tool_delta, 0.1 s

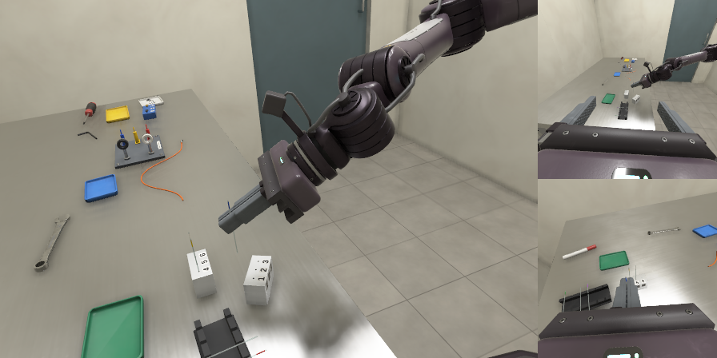R -78 276 386, -83 54 -11, -13 0 99, 0. L 81 75 9, -46 24 86, 89 11 44, 110. Camera 397, -5 49 87, 100 9 0

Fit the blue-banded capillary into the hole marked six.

R505503506513500492501 L500500500500500500500
